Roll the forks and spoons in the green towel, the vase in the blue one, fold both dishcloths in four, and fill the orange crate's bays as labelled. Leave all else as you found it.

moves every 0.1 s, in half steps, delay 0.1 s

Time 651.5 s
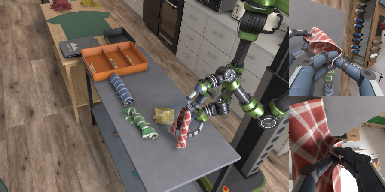C540 R574740450443544430578500437000t500497645i512503647m488504647e658719554 L567696454449581470425441470000t500501640i512494644m488495644e674714460

hold
hold
hold
R505500509506496501500 L505500494506492501500
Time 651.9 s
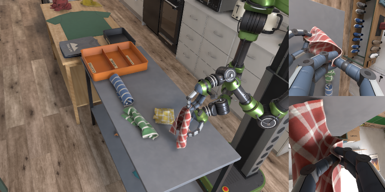C540 R574740450443544430578500437000t500497645i512503647m488504647e658719554 L567696454449581470425441470000t500501640i512494644m488495644e674714460

R509500515511490501500 L506500487512486503500
R511500520515488500500 L508500482516482503500
R510500522515486500500 L508500482517482506500
R508500521515486500500 L509500480517480506500i500519490
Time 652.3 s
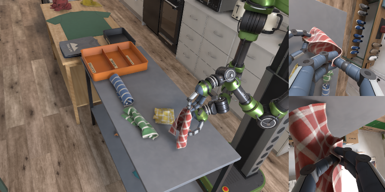C540 R574741452446547430580503440000t500497645i512503647m488504647e659719556 L567696452450582471428443462000t500501640i512494644m488495644e674714459

R506498520515486500500 L508500482517480506500
R506498520517486501500 L508500482518480504500
R504496520517488501500 L508500482518482504500
R504494520515488500500 L509502480516480503500
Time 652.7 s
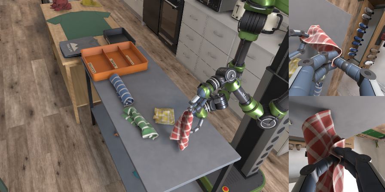C540 R576741455452554431585509448000t500497645i512503647m488504647e661719559 L568697449451583475435446447000t500501640i512494645m488496644e673714459

R502492519515486500500 L509500480516480503500
R502492519515486500500 L508500482518480504500
R502492519517486501500 L508500482517482506500
R501490518517486501500 L508502482517482506500
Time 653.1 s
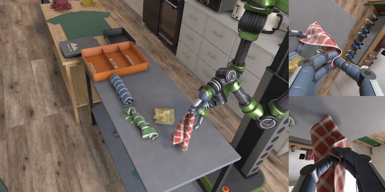C540 R576740459458561433589514456000t500497645i512502646m488504647e662719560 L569697446452585478443451434000t500501640i512494645m488496644e672714458

R501490516515488500500 L508502482516482503500m500516491
R501492512511492501500 L508500488512488503500
hold
L503498499502498501500
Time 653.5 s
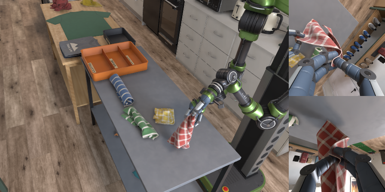C540 R576739462462567436592518465000t500497645i512502646m488504647e663719560 L570698443452586481452456424000t500501640i512494645m488496644e671713457

R502498501
hold
hold
hold
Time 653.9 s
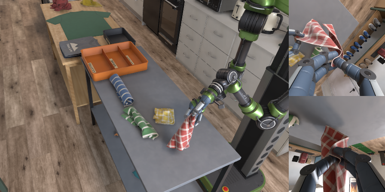C540 R576739462463567436592518465000t500497645i512502646m488504647e663719560 L570698443452586482452457423000t500501640i512494645m488496644e671713457

hold
hold
hold
hold
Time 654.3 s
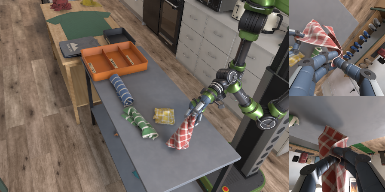C540 R576739462463567436592518465000t500497645i512502646m488504647e663719560 L570698443452586482452457423000t500501640i512494645m488496644e671713457

hold
hold
hold
hold
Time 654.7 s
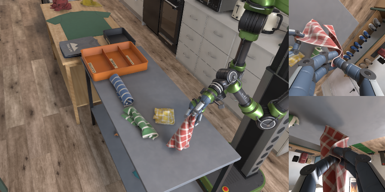C540 R576739462463567436592518465000t500497645i512502646m488504647e663719560 L570698443452586482452457423000t500501640i512494645m488496644e671713457

hold
hold
hold
hold
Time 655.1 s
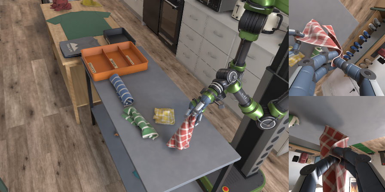C540 R576739462463567436592518465000t500497645i512502646m488504647e663719560 L570698443452586482452457423000t500501640i512494645m488496644e671713457

hold
hold
hold
R499494506504496500500 L505500494505494503500
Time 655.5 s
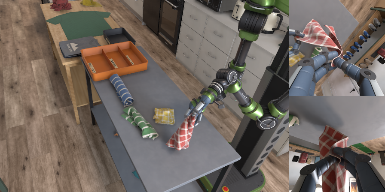C540 R576739462463567436592518465000t500497645i512502646m488504647e663719560 L570698443452586482452457423000t500501640i512494645m488496644e671713457

R499488513511490501500 L508500486512486503500
R495484515515488500500 L510502483516482503500
R495484515517486501500 L509500480518480504500
R493482515515486500500 L508500482518480504500
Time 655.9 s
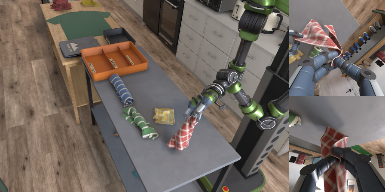C540 R575737464465570438593520470000t500497645i512502646m488504647e663719560 L571698441452586483458461418000t500501640i512494645m488496644e670713456

R492480516516486499500 L509500480517480506500
R492478516516486499500i500477486 L508502482517482506500
R491476516518488499500 L508502482518482504500
R490474513517488501500 L509500480516482503500
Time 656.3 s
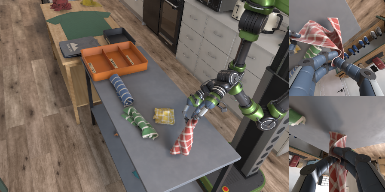C540 R574734467471577443596522480000t500497645i512502646m488504647e662719558 L572698437451586487469469410000t500501640i512494645m488496644e670713455

R488472512517488501500 L509500480516480503500
R486470511517486501500 L508500482517480506500
R486468511515486500500 L508502482518480504500
R484466510515486500500 L511502481518482504500
